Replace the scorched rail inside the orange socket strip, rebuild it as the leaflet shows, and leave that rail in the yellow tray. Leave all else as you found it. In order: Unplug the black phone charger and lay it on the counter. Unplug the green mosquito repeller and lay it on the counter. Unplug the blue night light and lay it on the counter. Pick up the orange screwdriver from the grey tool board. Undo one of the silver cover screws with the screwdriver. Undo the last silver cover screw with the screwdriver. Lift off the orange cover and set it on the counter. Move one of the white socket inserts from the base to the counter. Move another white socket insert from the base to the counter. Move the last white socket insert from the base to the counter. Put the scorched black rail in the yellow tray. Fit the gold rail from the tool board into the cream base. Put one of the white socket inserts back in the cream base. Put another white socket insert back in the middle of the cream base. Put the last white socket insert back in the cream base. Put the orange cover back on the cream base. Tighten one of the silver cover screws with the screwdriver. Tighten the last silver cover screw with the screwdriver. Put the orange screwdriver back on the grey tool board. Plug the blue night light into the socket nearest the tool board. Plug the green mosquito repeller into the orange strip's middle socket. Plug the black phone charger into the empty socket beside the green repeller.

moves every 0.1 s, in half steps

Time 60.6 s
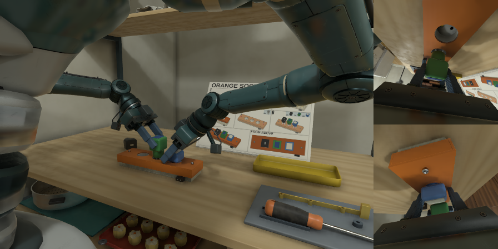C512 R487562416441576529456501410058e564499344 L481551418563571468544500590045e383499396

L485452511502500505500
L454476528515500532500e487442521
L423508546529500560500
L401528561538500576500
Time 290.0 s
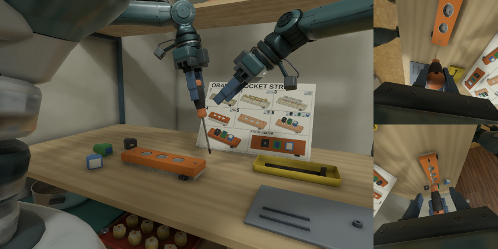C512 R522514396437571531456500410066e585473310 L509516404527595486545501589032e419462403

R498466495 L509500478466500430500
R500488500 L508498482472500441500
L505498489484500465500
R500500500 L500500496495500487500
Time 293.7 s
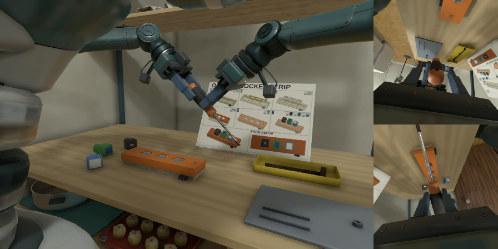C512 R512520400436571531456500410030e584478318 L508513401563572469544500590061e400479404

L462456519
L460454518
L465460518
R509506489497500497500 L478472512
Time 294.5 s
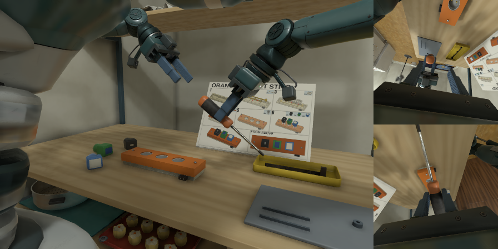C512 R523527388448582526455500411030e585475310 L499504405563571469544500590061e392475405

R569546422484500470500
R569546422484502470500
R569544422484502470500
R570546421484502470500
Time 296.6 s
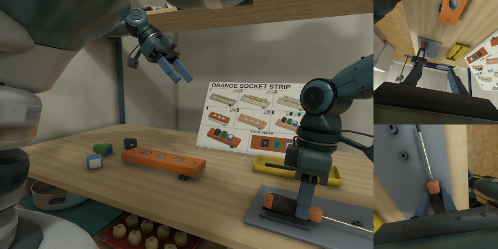C512 R557566350494600502452499412030e586472290 L499504405563571469544500590061e392475405

R502526501
R499518502
R500510500
hold
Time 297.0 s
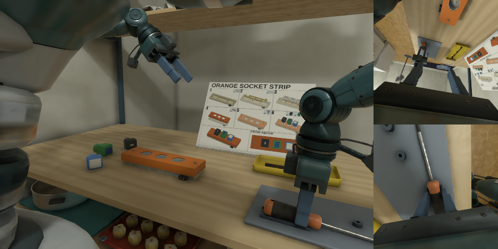C512 R557568351494600503452500412030e586474291 L499503405563571469544500590061e392474405

hold
R500504500500500500530
hold
hold
hold
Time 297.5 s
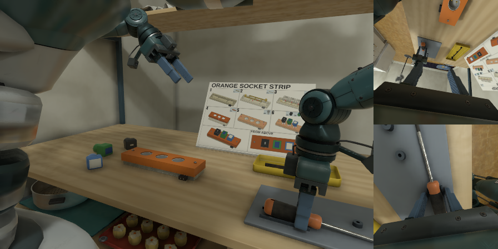C512 R557569351494600503452500412050e586474292 L499504405563571469544500590061e392475405

hold
hold
R500496500 L497504503502500501504
R500476500 L476520505514502508500
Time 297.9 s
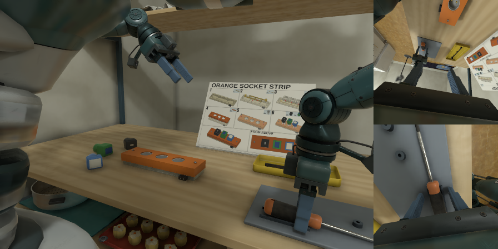C512 R557569351494600503452500412060e586474292 L499504406562572469544500590065e392475405

R500452500 L450540510527504518500
R500434500 L429556516539506527500e464470498
R500428500 L415568517545508534500e460466497
R500426500 L410570519547510539500e471468497
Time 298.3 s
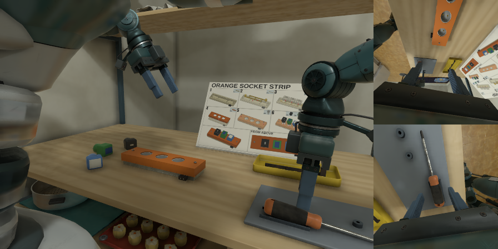C512 R557556351495600503452500412060e586469287 L485515408547587488549485586065e384469404

R498428499 L410568519546510541500e477474497
R500432500 L410566519543512542500e483478499
R500444500 L410566519541512543500e490484498
R500466500 L410564519540512545500e500488500
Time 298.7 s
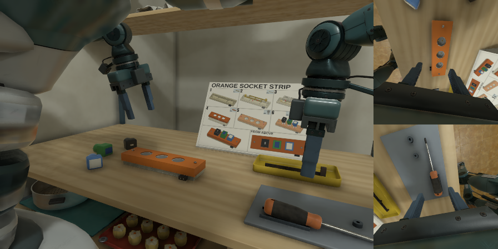C512 R557542351494600503452500412060e585465282 L466530413520597516562475574065e381465404

R500488500 L409562516537512548500e510496502
L409560516536512549500e520502504
L411558517533510550500e526506506
L409560516531510552500e532514507
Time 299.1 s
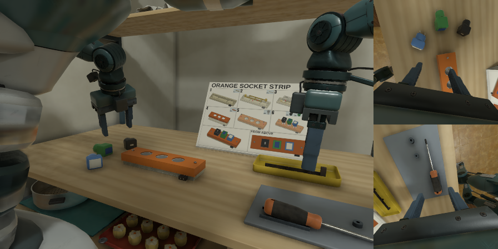C512 R557540351494600503452500412060e584465281 L447543417489591541576482562065e383465404

L411558515529508551500
L421548513524506547500
R500500500 L437538511521504539500
L465522505511502522500
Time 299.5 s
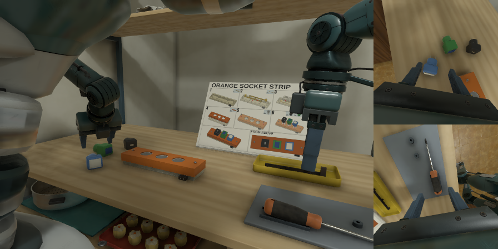C512 R557540351494600503452500412060e584465281 L430553420464573558583497556065e390470405

L489508500503502508500
hold
hold
L500500500
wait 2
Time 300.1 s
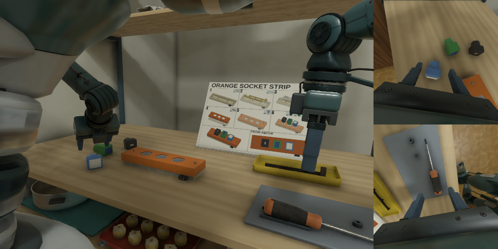C512 R557540351494600503452500412060e584465281 L429554420462571559583499555065e391471405

L501518498500504500500
L500538496500508500500
L500548496e504538495
L499546497e497546492
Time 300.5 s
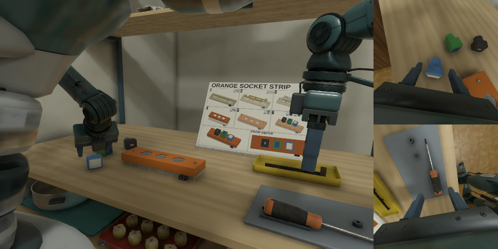C512 R557540351494600503452500412060e584465281 L429561419464571560585499552065e392476405

L500544500e499540493
L500540500500502500460e507532494
L500524500500502500460e503516497
L500508500500500500460
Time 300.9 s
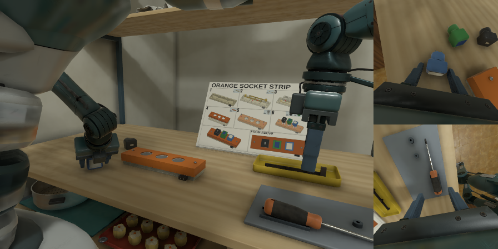C512 R557540351494600503452499412060e585465282 L429569419464571561586499552055e392482403

L498500499500500500460
L500498500500500500460
L500498500500500500490
L500496500500500500490
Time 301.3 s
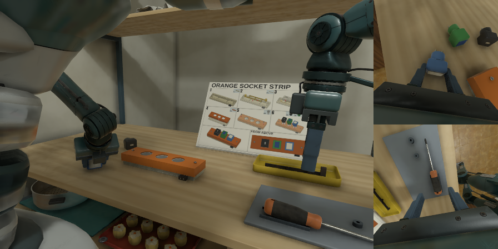C512 R557540351494600503452500412060e585465282 L429569419464571560586499552045e392482403

L500478500500500500490
L502456501
L511442500
L524440499496498494500
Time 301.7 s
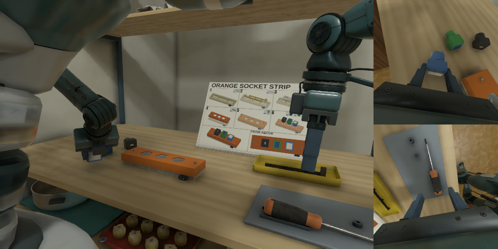C512 R556540351494600503452500412060e585465282 L429561419464571560586499552045e390478404

L555454497481494466500
L589472494468490437500
L612480492458486424500
L623482490452484426500e466506493
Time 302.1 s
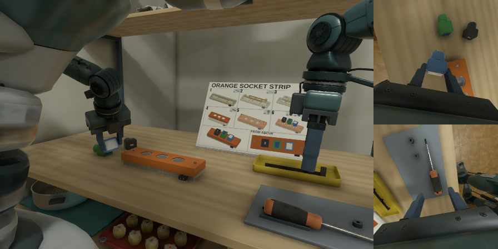C512 R556540351494600503452500412060e585465282 L446553418491590542578481560045e382474403

L628482490447482430500e481516494
L628478488443480433500
L626474487438480435500
L624472488436482439500
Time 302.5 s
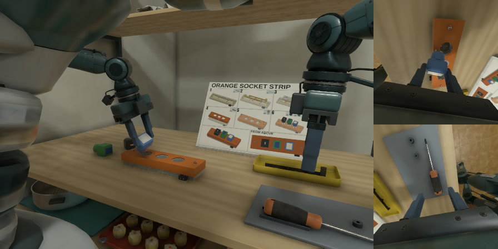C512 R556540351494600503452500412060e584465281 L473548415533594503557477579045e381480402

L619474489431484446500
L610480489433486453500
L577502493453492468500
L538522496478496485500
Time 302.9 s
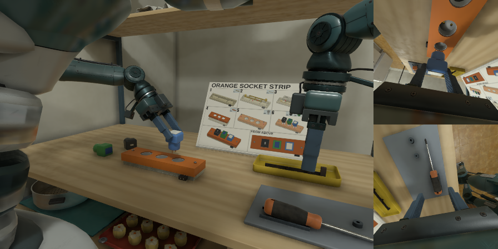C512 R557540351494600503452500412060e584465281 L494544413562573470545498589045e391493400

L514522497
hold
hold
hold
hold
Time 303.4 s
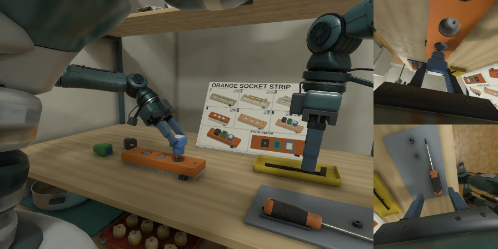C512 R557540351494600503452500412060e584465282 L496547413563571469544500590045e393496399

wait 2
L501508503500502500500
L500518504500504500500
L500524504
L499526502
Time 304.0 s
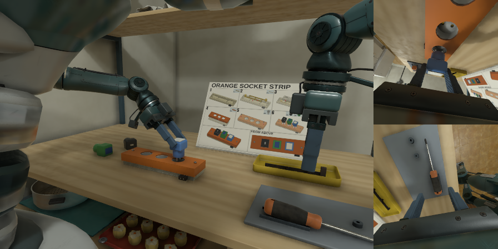C512 R557540351494600503452500412060e584465282 L496550413563571468546500589045e395498399

L500526500
L500524500e505506498
L500522500e505504498
L500520500
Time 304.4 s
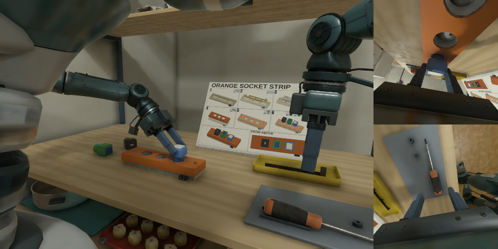C512 R557540351494600503452500412060e584465282 L496555414563571468546500589045e396499398

L501522498
L501526498
L501528498
L501530498
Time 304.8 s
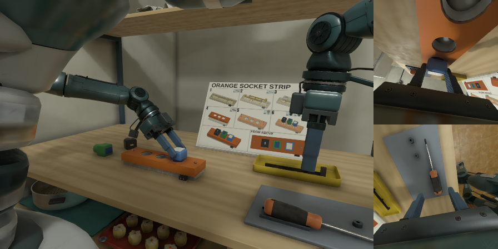C512 R556540350494600503452500412060e584465282 L496558414563570468546500589045e397501397

hold
hold
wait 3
L499514497
L499508497501500503521
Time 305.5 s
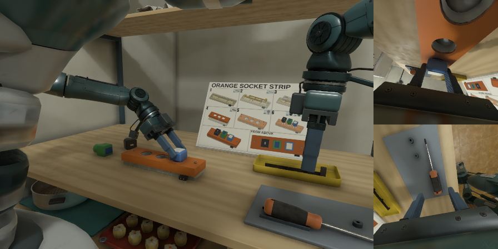C512 R556540350494600503452500412060e585465282 L496558414563570468546500589045e397501397

L499506497
L501504498500500500500
hold
L500500500
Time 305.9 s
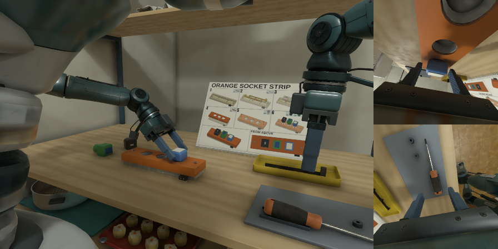C512 R557540351494600503452500412060e585465281 L496558414563571468546500589066e397501397

hold
L500496500
L500478500
L497456501
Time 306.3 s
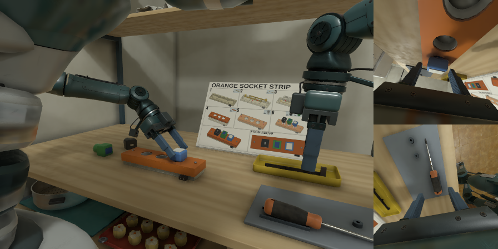C512 R557540351494600503452500412060e584465282 L496555413563571468546500589066e396501397

L489444506501500503500e481464516
L475444513505500509500
L442464530515500532500
L410490545527500556500
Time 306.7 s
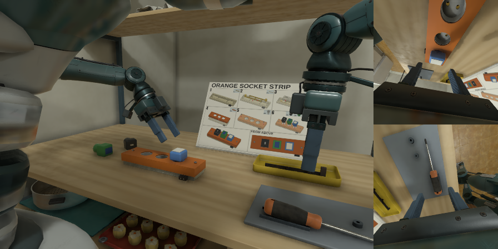C512 R556540351494600503452500412060e584465282 L487546418551582474545500589066e392491401

L394502558531500567500
L386508561533500568500e508426516
L382508562533500568500e508432512
L382504562533500566500
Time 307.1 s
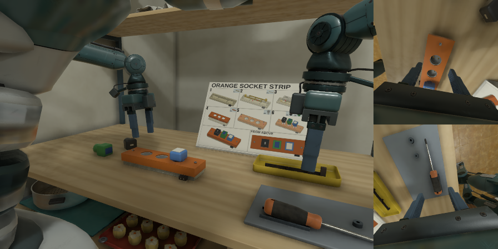C512 R556540351494600503452500412060e585465282 L463548431506600496545501589066e392475405

L382502562533500568500
L383498562533500568500
L383498562533500568500e530480501
L387496559533500566500e534484501
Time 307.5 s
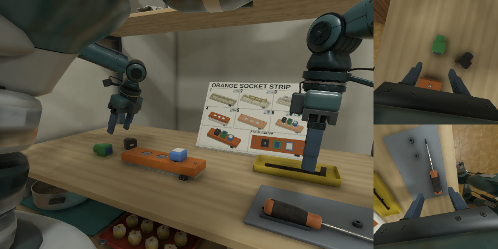C512 R557540351494600503452500412060e584465281 L439547444460589520544500590066e396469405

L401494550530500558500
L420492541524500547500
L455496525515500528500
hold
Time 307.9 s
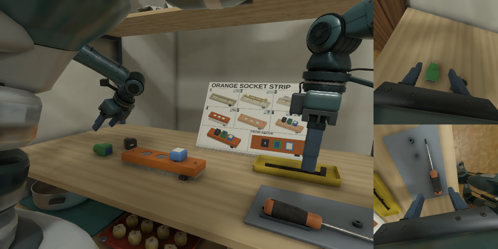C512 R556540351494600503452500412060e585465282 L425546451437571531544499590066e400469405

L499500502
hold
hold
L500518500
L498534499
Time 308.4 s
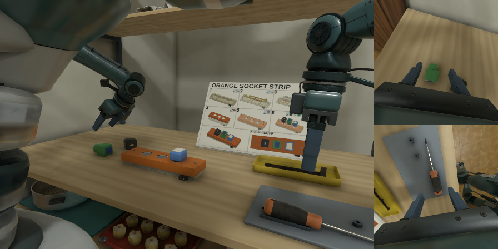C512 R556540351494600503452500412060e585465282 L425547451437571532544499590066e401470405

L498542499
L500542500
L500542500
L500542500
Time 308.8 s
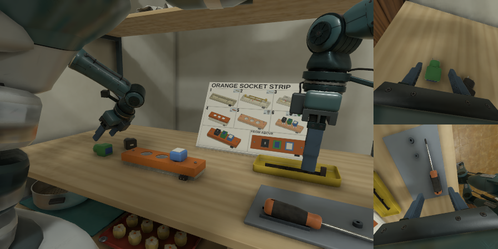C512 R557540351494600503452500412060e585465282 L425557451437571531544499590066e403476405

L500542500499502502500
L500544500
L500540500
L498536499501500498460e515516495
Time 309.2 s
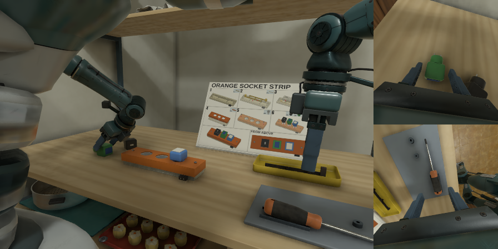C512 R557540351494600503452500412060e585465282 L425566451437571532545500589066e406483403

L500522500501500498460e510508498
L500506500500500500460
L500500500500500500460
L500500500500500500460
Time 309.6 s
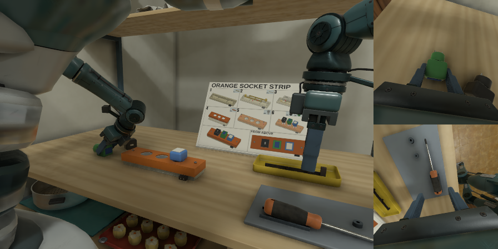C512 R557540351494600503452500412060e584465282 L425568451437571532545500589045e407484403

L500500500500500500490
L500496500500500500490
L500478500500500500490
L500458500
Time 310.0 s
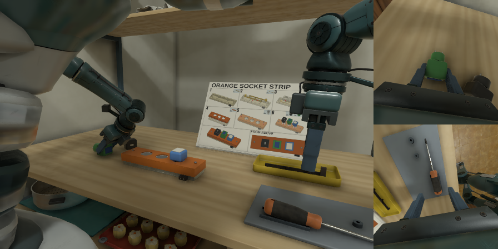C512 R557540351494600503452500412060e584465282 L425567451437571532545500589045e407483403

L508444497
L519442491498500495500
L544454477484500470500
L572472461469500444500
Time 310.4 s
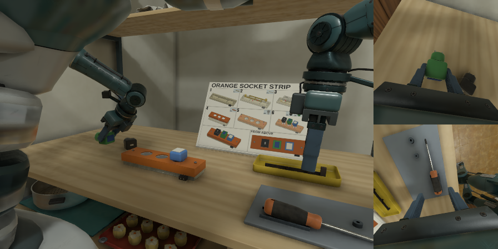C512 R557540351494600503452500412060e584465282 L429556449444578529545500589045e401474405

L594482450462500428500e443478502
L607484445462500424500
L615480441461500421500
L613480441460500423500
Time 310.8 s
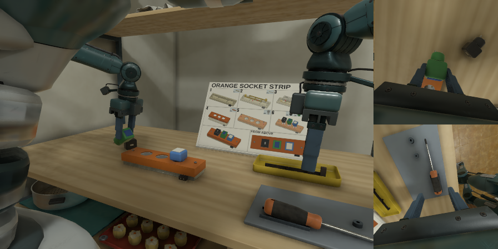C512 R557540351494600503452500412060e585464282 L451551437492600503545500589045e390473405

L613476441460500423500
L613474441461500421500e473556487
L607474445463500422500e481564483
L596480451464500429500
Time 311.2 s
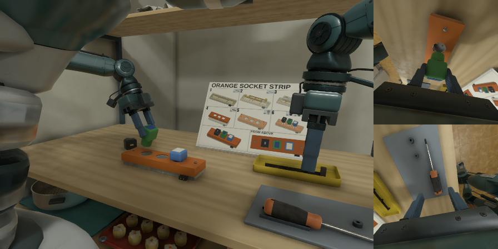C512 R557540351494600503452500412060e585465282 L474545425545586476546500589045e384484402

L565502468477498451500
L532522485489498478500
L513520495
L505508498499500497500
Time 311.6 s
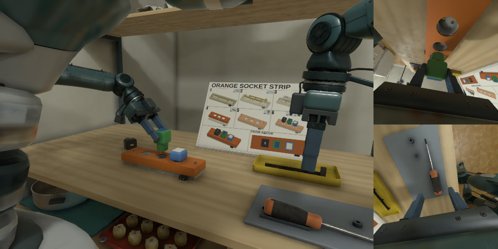C512 R557540351494600503452500412060e585465282 L483547420563571468545500589045e385494399

hold
hold
hold
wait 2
L495508502502500505500
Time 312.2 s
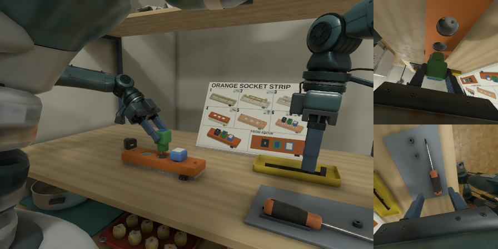C512 R557540351494600503452500412060e585465282 L483547420563570468545500589045e385494399

L492516503503500508500
L495520502504500506500
L498524499
L501526498
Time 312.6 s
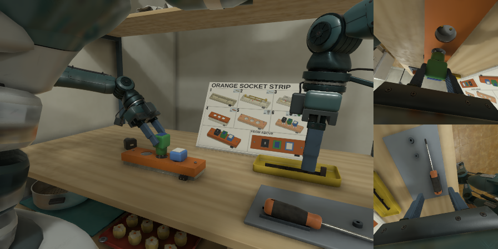C512 R557540351494600503452500412060e585465282 L482551421561573469545500589045e386494399

L500526500
L500524500
L500522500
L499520502
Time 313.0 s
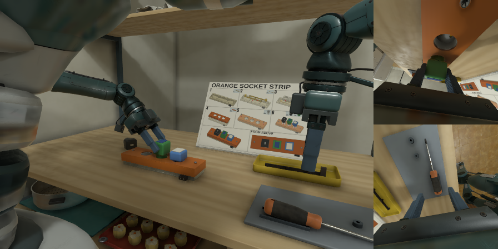C512 R557540351494600503452500412060e585465282 L482557420561573469546500589045e387497398

L497520501
L497524501
L497528501
hold
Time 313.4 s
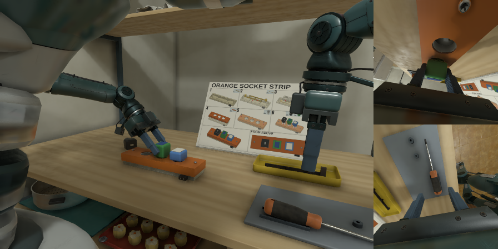C512 R556540350494600503452500412060e584465282 L482558421562572469546499589045e388499397

L498520499
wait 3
L498510499
L498504499500500504521e498490504
L498502499
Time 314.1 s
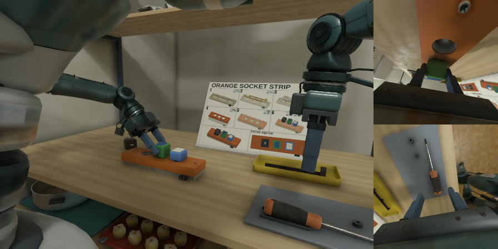C512 R557540351494600503452500412060e585465282 L482558421562572469546500589045e388498398

hold
hold
hold
hold
